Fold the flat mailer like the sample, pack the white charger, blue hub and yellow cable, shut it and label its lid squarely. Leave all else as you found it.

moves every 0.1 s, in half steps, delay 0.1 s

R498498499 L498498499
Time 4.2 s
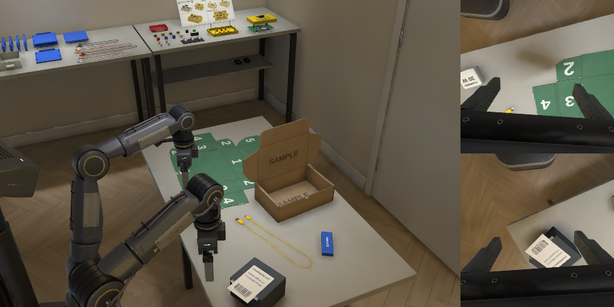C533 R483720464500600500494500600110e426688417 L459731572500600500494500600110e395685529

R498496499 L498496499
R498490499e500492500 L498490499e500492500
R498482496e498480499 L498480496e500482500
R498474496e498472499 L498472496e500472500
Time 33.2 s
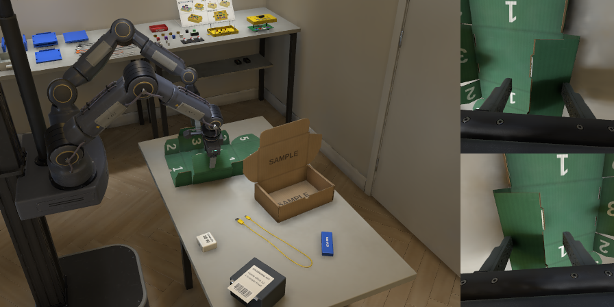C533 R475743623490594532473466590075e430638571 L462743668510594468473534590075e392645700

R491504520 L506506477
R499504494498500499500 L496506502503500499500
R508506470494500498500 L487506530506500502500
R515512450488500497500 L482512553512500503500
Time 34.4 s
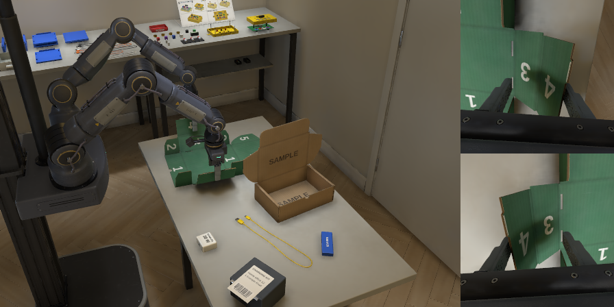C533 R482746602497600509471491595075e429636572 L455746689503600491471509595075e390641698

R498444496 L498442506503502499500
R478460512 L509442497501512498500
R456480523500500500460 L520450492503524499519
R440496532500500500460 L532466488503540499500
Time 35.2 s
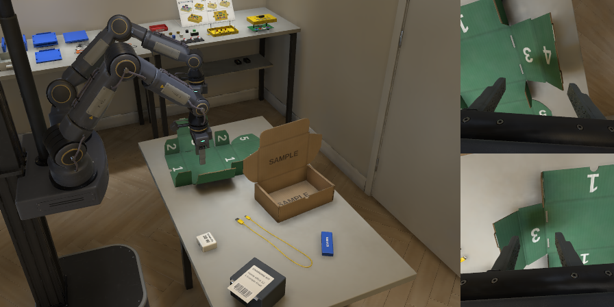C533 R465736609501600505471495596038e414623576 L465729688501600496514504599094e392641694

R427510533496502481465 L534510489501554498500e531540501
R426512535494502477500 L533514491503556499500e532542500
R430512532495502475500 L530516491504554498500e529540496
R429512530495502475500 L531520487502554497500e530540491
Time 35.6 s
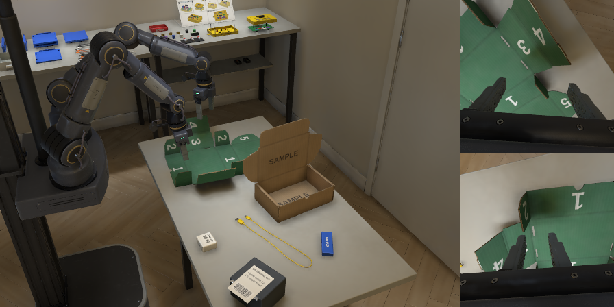C533 R450738617516599502473503596019e400618588 L472731686500600497552502585094e398649694

R431510528495504475500 L528524490503554499500
R429510530495502475500 L528528490503554499500
R427510530497502476500 L531534490503554499500
R433510528497502479500 L531540490503554499500
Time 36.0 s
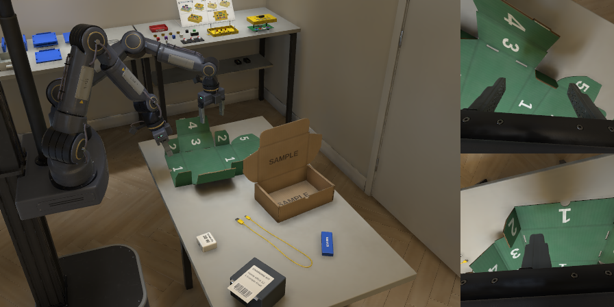C533 R435741623534594498476511596000e377619607 L479737684500600499581501558094e404658691

R440508525498502482500 L531546490501550498500
R454506518498500489500 L522546493501536498500
R470504509499500494500 L509538497501518498500
R483502503 L502522497
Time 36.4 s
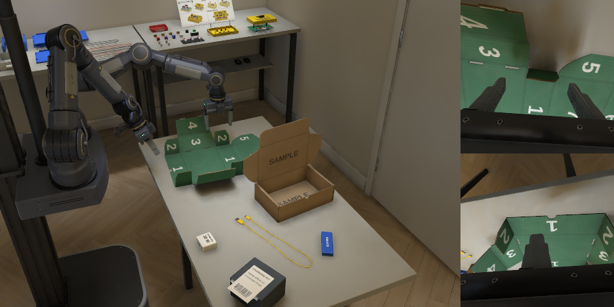C533 R424743628544590496478516596000e359623615 L484747682500600500595500531094e409668688

L499508497500502500500
R498500499
hold
hold
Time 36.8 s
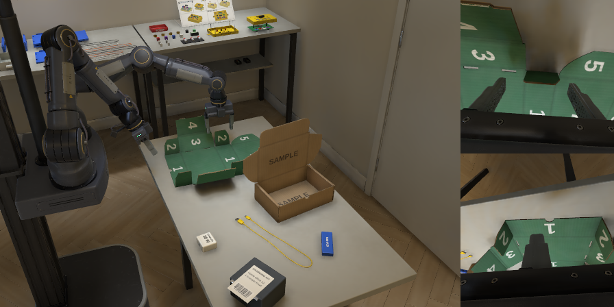C533 R423743629545589496478516596000e359624616 L485749682500600500596500529094e409669687

hold
R498470499
R498440499
R498426499
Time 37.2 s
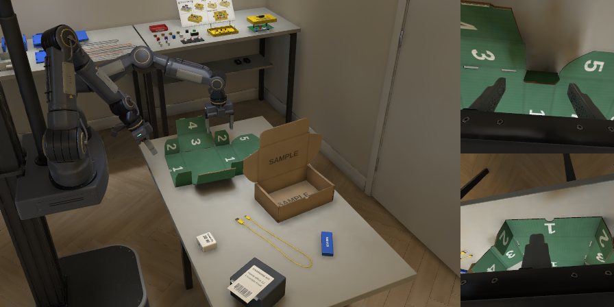C533 R423739629545589496478516596000e358620610 L485749682500600500596500529094e409669688

R498432499
R498460499
hold
R499498497
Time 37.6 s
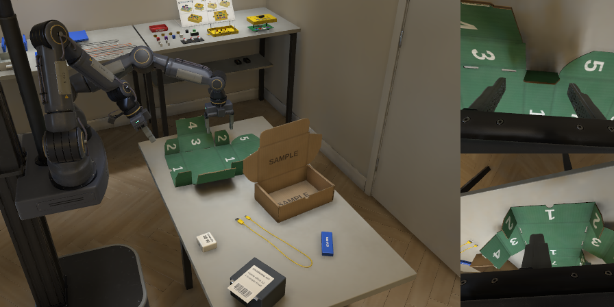C533 R423728629545589496478515596000e357615601 L485749682500600500596500529094e409669688

hold
hold
R497502498
R494508494494500501500
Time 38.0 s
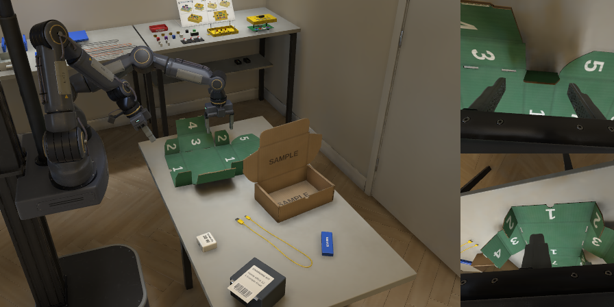C533 R423728629545589496478516596000e357615602 L485749682500600500596500529094e409669688

R491514489489498502500
R490522483485498504500e519508518
R486528478481498507500e533508520
R482534473476496508500e538512523
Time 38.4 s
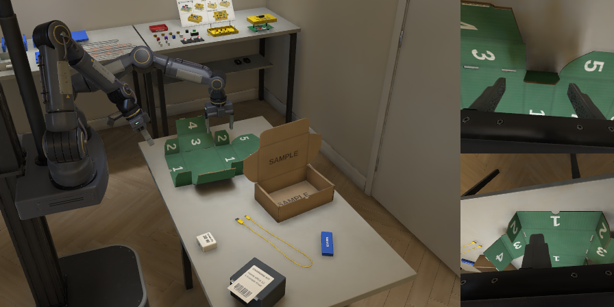C533 R421733626542590487476525594000e360616605 L485749682500600500596500529094e409669688

R480536469471494507500e543516526 L498498499
R478536468471492507500e551518527
R478538468468490508500e560520528
R478536471467490507500e566526530
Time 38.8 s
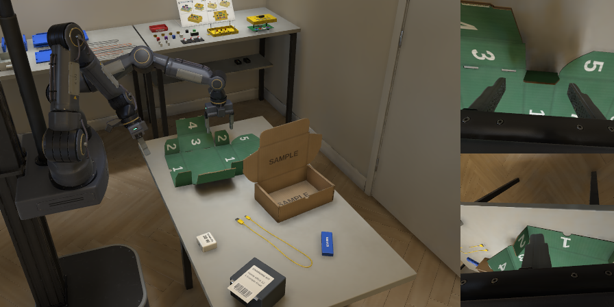C533 R416741619538587469469543585000e370620611 L485749682500600500596500529094e409668688

R480534477469488506500e571530526
R481532485473486504500e576534522
R484528494477484502500e584538518
R487526506484482502500e588540513
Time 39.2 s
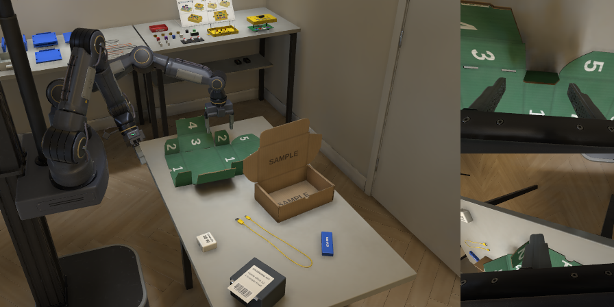C533 R413748616540580455460559570000e386627615 L485749682500600500596500529094e409669688

R489522519493482500500e587544508
R490520532499484497500e587548500
R493514543506486494500e587552493
R495508554513488494500e585554488
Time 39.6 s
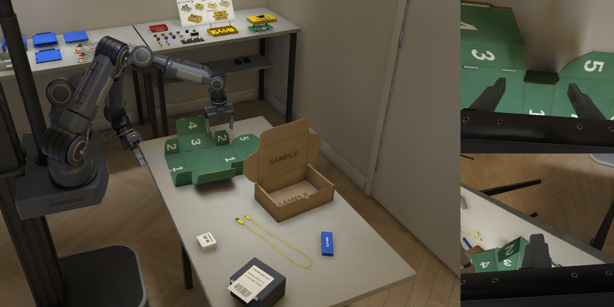C533 R411752623546579459453561564000e404637616 L485749682500600500596500529094e409669688

R498502564523492494500e584554482
R504498570531496494500e578556478
R508496575539502492500e574560473
R509494576546508492500e564560473
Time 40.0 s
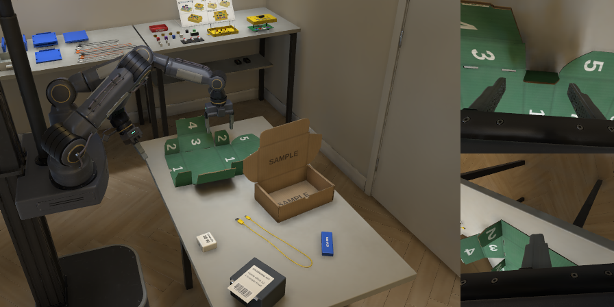C533 R412752638551583477454549574000e421649611 L485749682500600500596500529094e409669688

R511492577551510493500e559558472
R511488570548512496500e549554473
R512486561545512497500e542548473
R511484551542512499500e534544475
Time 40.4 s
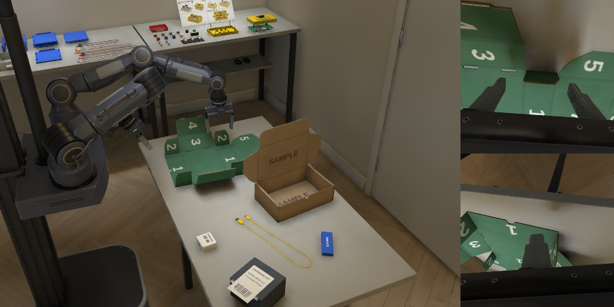C533 R415750653554584502463521590000e431661605 L485749682500600500596500529094e409668688

R511482541534512499500e526534479
R508484532527510499500e521526483
R505486521520506499500e512518489
R502492511512504501500
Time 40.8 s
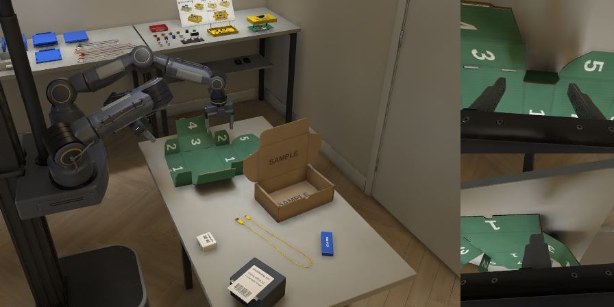C533 R417746661555582516470502595000e436666602 L485749682500600500596500529094e409668688

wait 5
R499500497
hold
hold
hold
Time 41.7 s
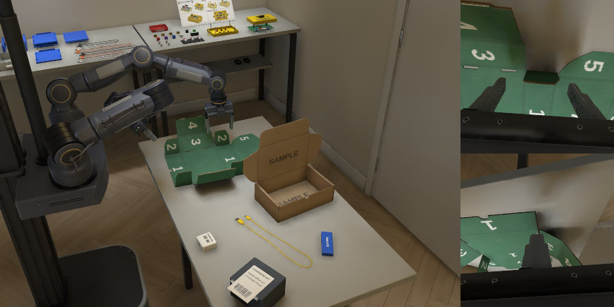C533 R418746661555582517471500596000e436667601 L485749682500600500596500529094e409668688

R506526499 L498522499
R513556502 L499546497
R519570503 L499560497
R518562502e507544504 L497552498
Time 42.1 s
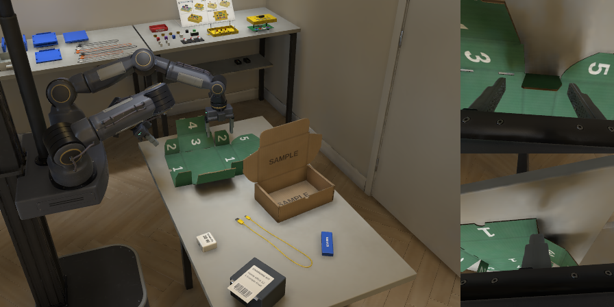C533 R420756662555582516471500596000e437672603 L485757682500600500596500529094e411673687

R516538501e506532499 L489532495
R517510504501500498500e507512493 L483506493
R520482506503500492500 L481486492
R523470506504500486500 L481480492
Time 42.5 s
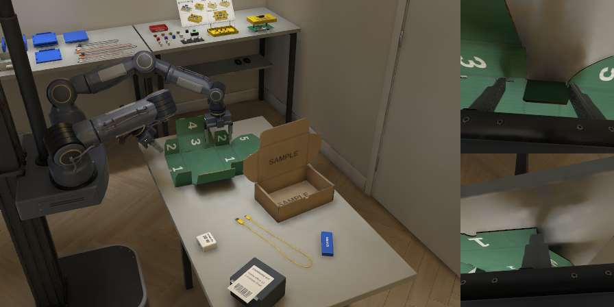C533 R424760663556581517471500596000e438675602 L483760681500600500596500529094e410672689

R529468507507500483500 L480482491
R537472510507500483500 L480486491
R539480510504500483500 L478490490
R538488508503500485500 L475490490499500504487
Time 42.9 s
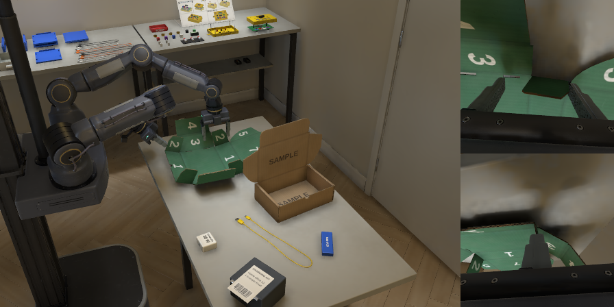C533 R430754664565573520470500595000e437671603 L480756680502600500596498529096e408666690

R530496506503502488500 L473490489
R525502505504502491500 L472490488498500506476
R522502503503502492500 L472490488
R524498504502500489500 L472492488498500506470
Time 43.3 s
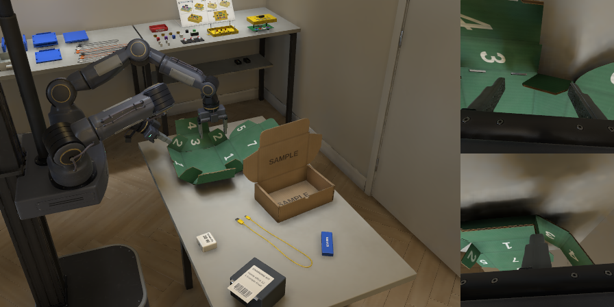C533 R433752666570568522470500595000e436670603 L477752679503600501596497529086e405661692

R532494507504502486500 L469496489
R536492507506502484500 L465500488
R542494509505502482500 L465504488
R548498511505500482500 L463506487
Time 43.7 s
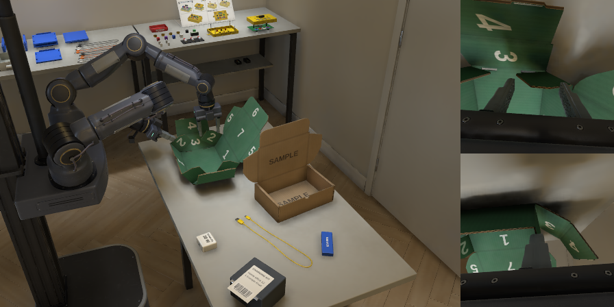C533 R439749667577559524471500596000e435670605 L472750677503600501595497530067e403656693

R548504511503500488500e505514496 L463508487e489494512
R542510509500500493500 L460510488
R521516502499500497500 L460510488
R502516497 L463510487
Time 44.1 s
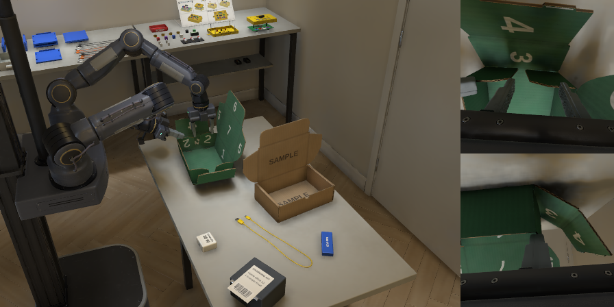C533 R447748669582552525471500596000e436671604 L466750675502600500596498530066e399653695

R492512494 L471510490
L480512494
R493508496 L486516496
R492502494 L488518497
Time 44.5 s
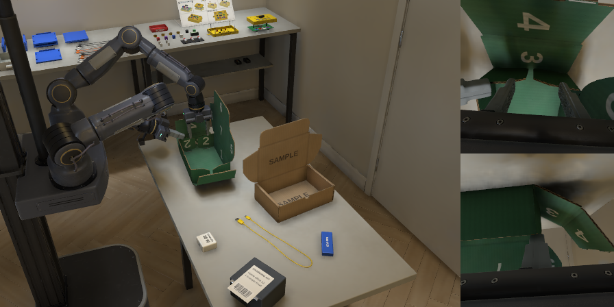C533 R447748669582551525471500596000e435671604 L463751674502600500595498530065e398651695

R477490487
R467476473498500506500
R496472442497500512500
R535476408493500517514
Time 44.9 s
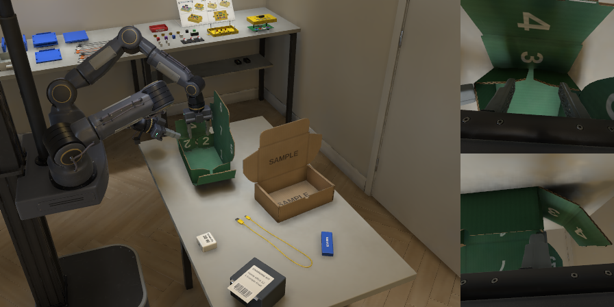C533 R443745663579556525470500596000e437666599 L463751674502600500595499530065e398651695

R561484391493500522500e537452363
R565486392492502526500e525452351 L491518496
R566490395491502528500
R566490395490500529500
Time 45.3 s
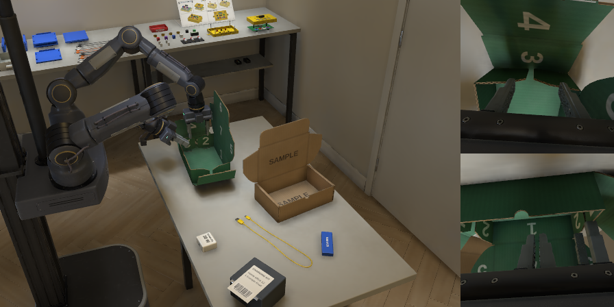C533 R457742640568570521471500596014e441655569 L463751674501600500596499530065e398651695

R566488395489500531500
R567486393490500532500
R563488395490500532500e462466399
R564488394490500529500e464480413
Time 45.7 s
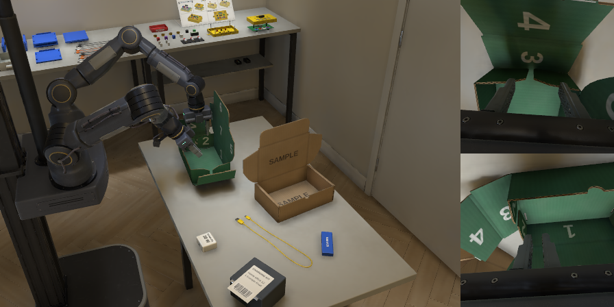C533 R470740617550586515471500596014e434645544 L463751674501600500596499530065e398651695

R565486396490500529500e471494428
R565486396491500528500e480508436
R565488396492498526500e489520444
R559490402493498522500e496526456
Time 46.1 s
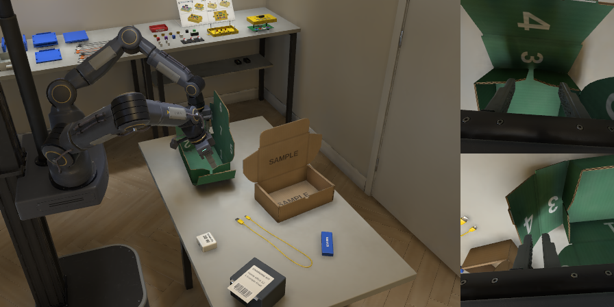C533 R485737594531594510471500596014e428646530 L463751674501600500596499530065e398651695

R544496428494498516500
R526504457496500509500
R512504479
R502502494
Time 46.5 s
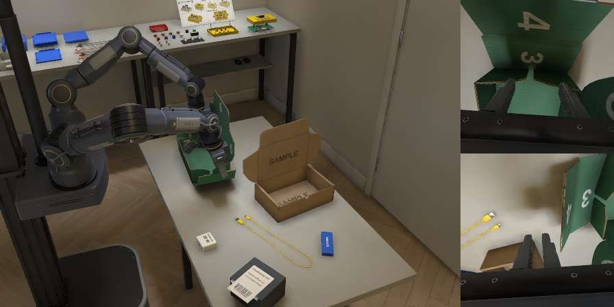C533 R492737583523597508471499596014e429650526 L463751674501600500595499530065e398651695

hold
hold
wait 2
R499498502
R499498504
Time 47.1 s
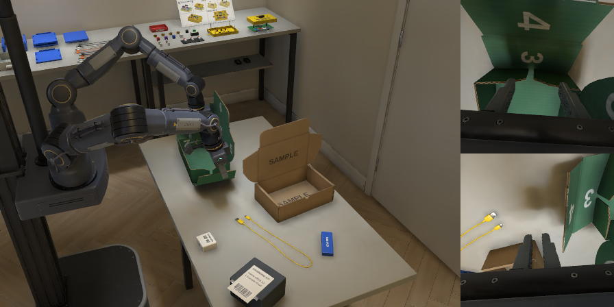C533 R492737583523597507471500596014e429650526 L463751674501600500595499530065e398651695

hold
hold
hold
R498528503
R497556505500498500500
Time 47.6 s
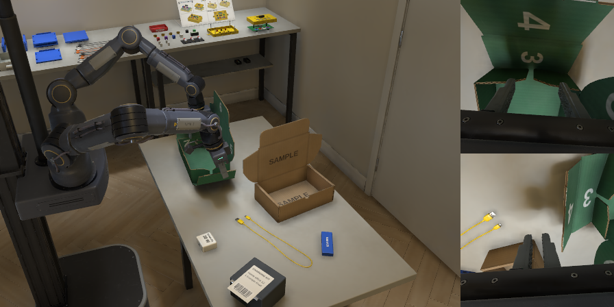C533 R492738584524597507471500596014e430651526 L463751674501600500595499530065e398651695

R497570508e525540505
R495566511e524540507
R492546523
R486522539
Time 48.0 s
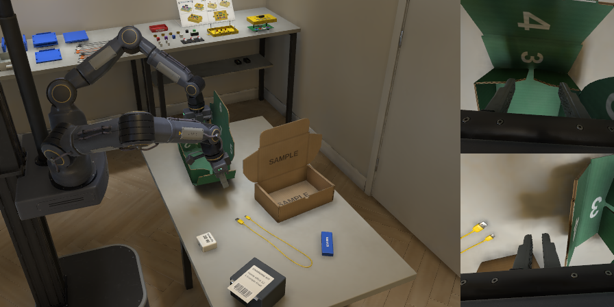C533 R491752586523597507470500596014e435658528 L463751674501600500595499530065e398651695

R482506548
R482498545
R487480542507498500500
R490466537514496500500
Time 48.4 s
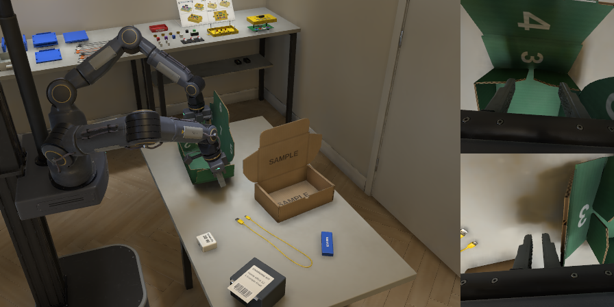C533 R488753595523597508470499595014e437657533 L463751674501600500595499530065e398651695

R491460535517494500500
R489464538519494501523e496504485
R490474537518496502500e498510484
R494480530518496502540e498514484
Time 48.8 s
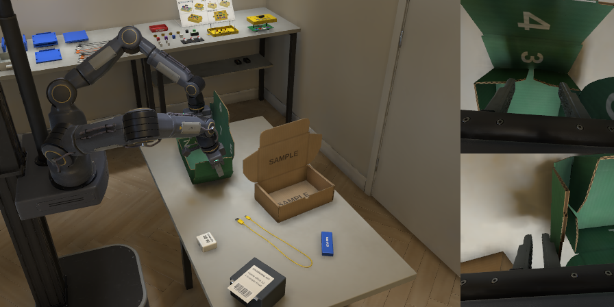C533 R486746603522595521466487593014e435657530 L463751674501600500595499530065e398651695

R495488528517494500540e500516486
R495494533519494501540
R489502541522494503538
R489508548523492501521
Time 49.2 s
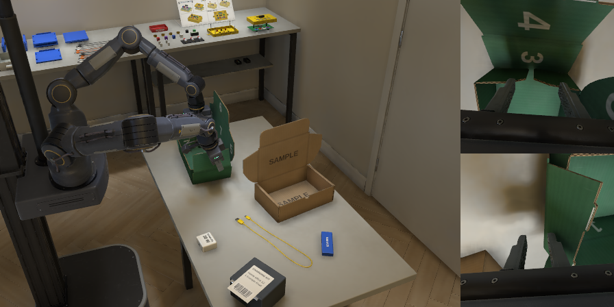C533 R486744610520592535463474589045e435661527 L463751674501600500595499530065e398651695

R489512548521494495500
R490514544515496488503
R488516540512498486500
R488520535507498486492e510500521
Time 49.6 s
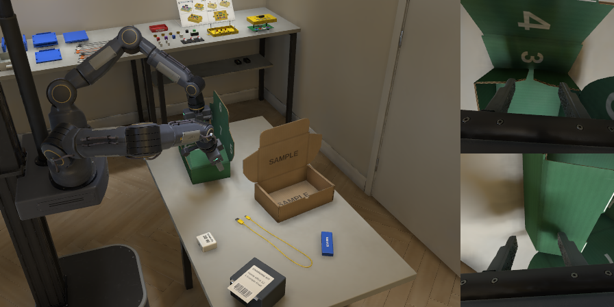C533 R484747619523585548458465584057e437664528 L463751674501600500595499530065e398651695

R489522527500502486500e510486536
R491520518492506483500e508470549
R491520511485510480500e507466558
R491522503480514479500e510480557
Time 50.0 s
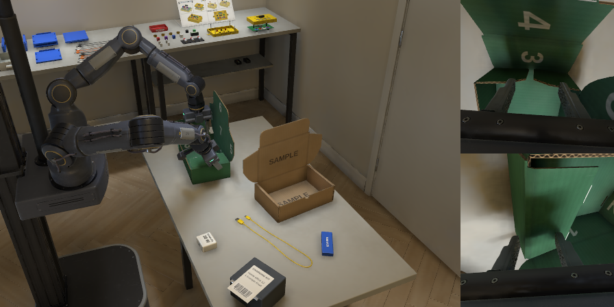C533 R482751624534582545456471585053e439659538 L462751674501600500595499530065e398651695

R494524498477518480500
R495524497478518478496
R497522498478518483500
R497522493478518490483
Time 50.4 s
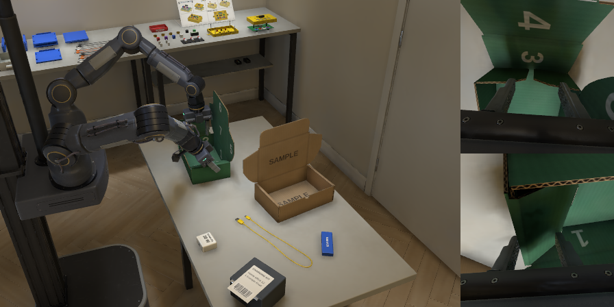C533 R481756624551582527464491593053e442661548 L462751674501600500595499530065e398651695

R503524485477516492500
R510526475478516493460
R508522477482514495490
R505520482483512496490
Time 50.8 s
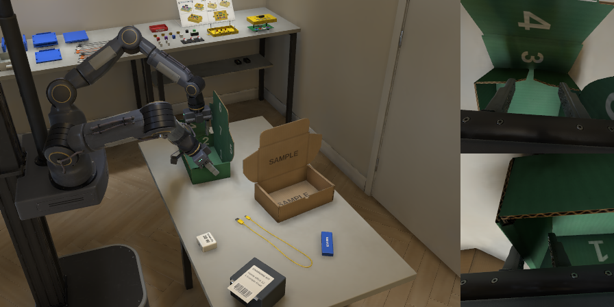C533 R482760620558581509475507597028e444663555 L462751674501600500595499530065e399651695

R506520480489508498490
R506520480496504499490
R504520483499500502500
R503516488504496505490
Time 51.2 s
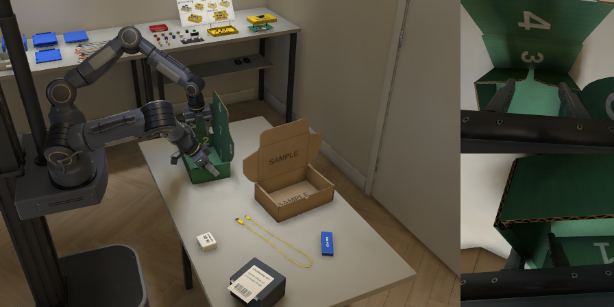C533 R482760620559581508475508597027e444663554 L462751674501600500595499530065e399651695

R502516489506496506490
R501514491504496505490
R501514491501498503490
R501512491496500502490
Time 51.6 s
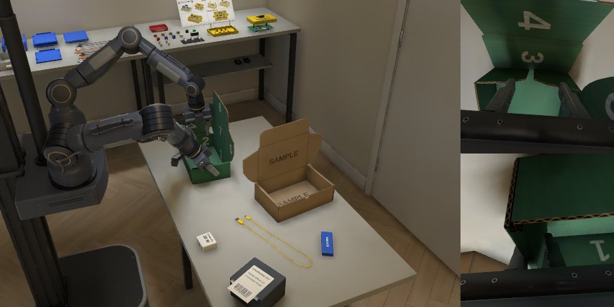C533 R483760620556581517470500595022e443663550 L462751674501600500595499530065e399651695

R501512491496502502500
R502512489494502501490
R502512489494502501490
R502512489493502500490
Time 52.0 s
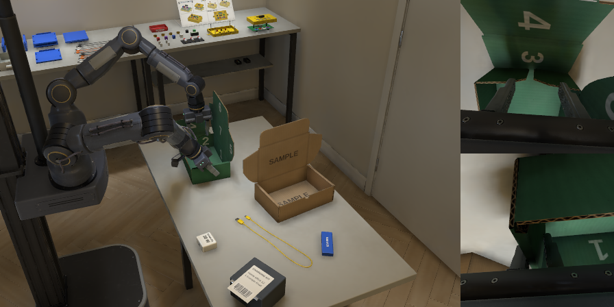C533 R483760620556581518470499595019e443663549 L462751674501600500595499530065e399651695

hold
hold
R501512491487508498512
R500510493481512497518
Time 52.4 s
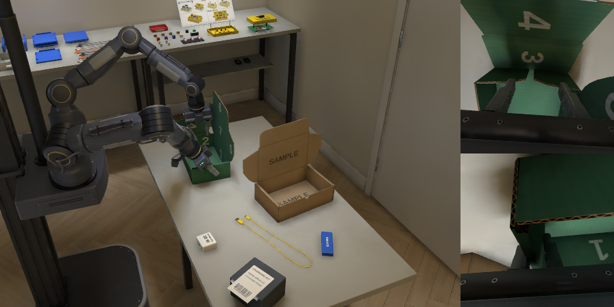C533 R483760620556581518470499595018e443663550 L462751674501600500596499530065e399651695

R499508494482512498500
R498508499485508497490
R501510491483510496490
R503508485482512495468
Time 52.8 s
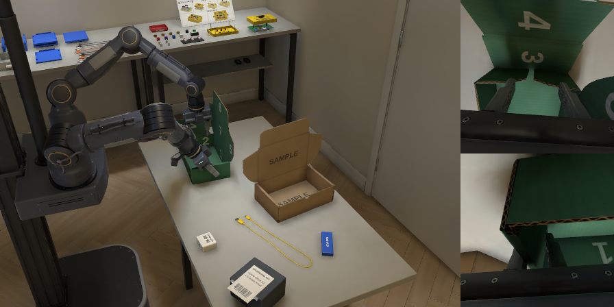C533 R482761620557581511474505596032e444664553 L462751674501600500596499529065e399651695

R503502485489508498500
R503502488499500502500
R502504497505496503500
R501502498508496503500
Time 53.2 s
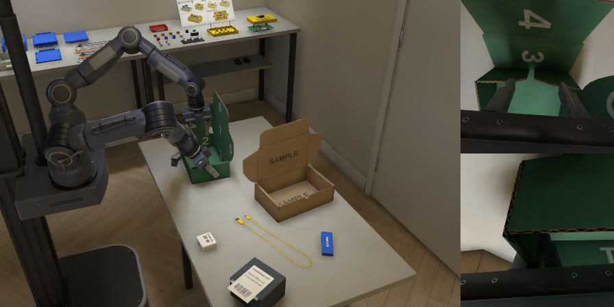C533 R483762619558581508475509597014e444664554 L462751674501600500596499530065e398651695

R500502500508496503500
R502500501505498503500
R501500498500500500500
hold
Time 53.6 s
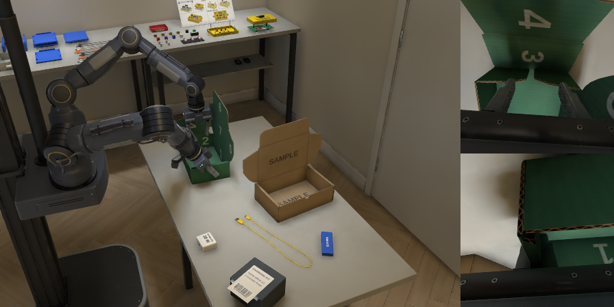C533 R483762619555582517470500596009e444664550 L462751674501600500595499530065e398651695

hold
hold
R502506494492506497507
R504510491488510497500
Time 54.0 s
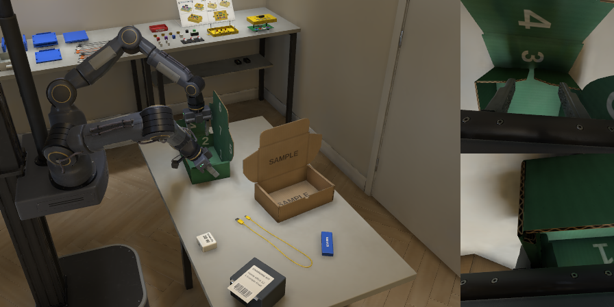C533 R483762619556582516471501596009e444664550 L462751674501600500595499530065e398651695

R503518488483512496500
R503526488483514496500
R503532488486512496507
R502538489492508497507
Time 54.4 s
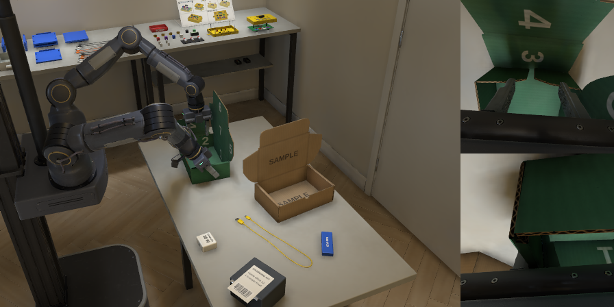C533 R483763619557581510474507596014e444664554 L462751674501600500595499530065e399651695

R502538489494506498507
R501536491494506498507
R503536492
hold
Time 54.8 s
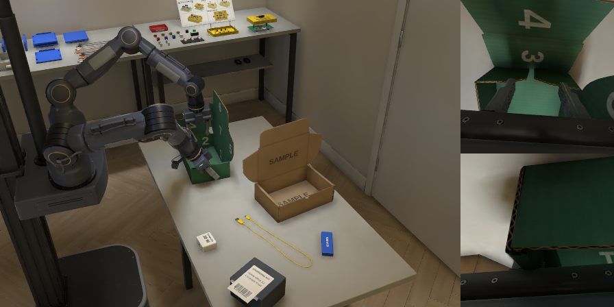C533 R483764618556582508474508596015e445665555 L462751674501600500595499530065e399651695

hold
R504514493499504494511 L492504497
R503498495501502496509 L489492498
R503490502509496497500 L479484498
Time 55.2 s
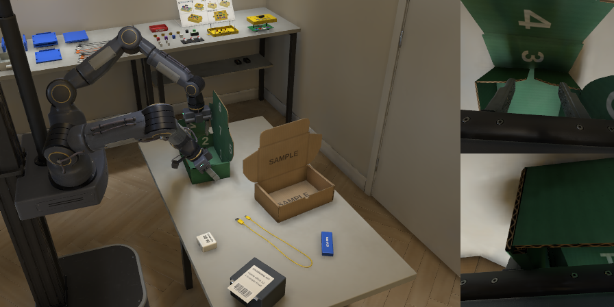C533 R483764618555583508474508596026e444664554 L461751674500600500596500530066e398651695

R500490507516490498474 L469476499
R497494508513492499500 L465466505501490498500
R497500505 L470460516501478496460
R498506503 L478462533502462494460
